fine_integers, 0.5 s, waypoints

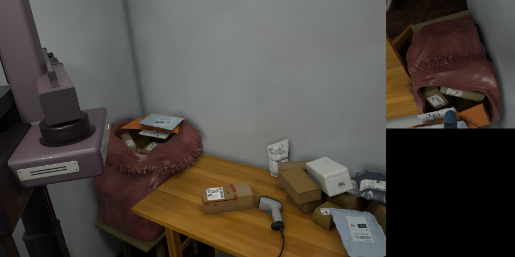R -119 626 452, 0 0 -100, 0 100 0, 142, tips 0 -82 147, 71 41 147, -71 41 147. Camera 308 -1003 989, 11 91 -40, 98 -16 -10
-11937,62642,45151,-1,31414,-3,14210,0,-8180,14669,7068,4079,14675,-7068,4078,14675

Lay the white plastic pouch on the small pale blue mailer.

-6911,61642,45228,1305,31511,1152,14210,0,-8180,14669,7068,4079,14675,-7068,4078,14675
